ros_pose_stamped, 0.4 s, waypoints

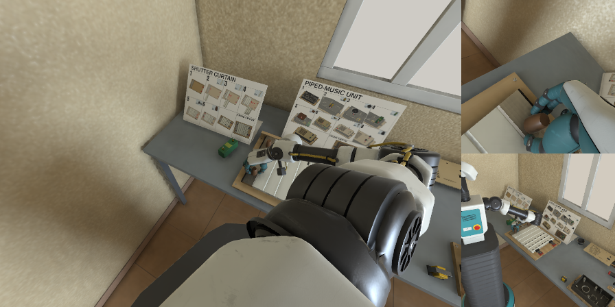R 285 -413 825, 0 -1 -100, 80 60 0, 29, tips 15 25 124, 23 69 125, 6 69 125, -10 40 66, -21 39 59. Base. Head -42 54. Camera 44 -55 1542, 44 -39 -81, -67 -74 0
pose: {position: {x: 0.2852, y: -0.4131, z: 0.8248}, orientation: {x: 0.446, y: 0.895, z: -0.003, w: 0.001}}
gripper: {position: 0.0294}
thumb: {thumb_x: 0.0154, thumb_y: 0.0245, thumb_z: 0.1243}
index: {index_x: 0.0233, index_y: 0.0688, index_z: 0.1251}
middle: {middle_x: 0.0058, middle_y: 0.0689, middle_z: 0.1253}
ring: {ring_x: -0.0100, ring_y: 0.0399, ring_z: 0.0657}
little: {little_x: -0.0210, little_y: 0.0389, little_z: 0.0594}
base: {forward: 0.0000, left: 0.0000, turn_left: 0.000}
head: {pan: -0.732, tilt: 0.944}

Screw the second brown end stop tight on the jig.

pose: {position: {x: 0.2852, y: -0.4118, z: 0.8260}, orientation: {x: 0.171, y: 0.985, z: -0.001, w: 0.000}}
thumb: {thumb_x: 0.0155, thumb_y: 0.0245, thumb_z: 0.1244}
index: {index_x: 0.0233, index_y: 0.0689, index_z: 0.1251}
middle: {middle_x: 0.0058, middle_y: 0.0690, middle_z: 0.1252}
ring: {ring_x: -0.0100, ring_y: 0.0398, ring_z: 0.0657}
little: {little_x: -0.0207, little_y: 0.0386, little_z: 0.0586}
base: {forward: -0.0001, left: 0.0000, turn_left: 0.000}
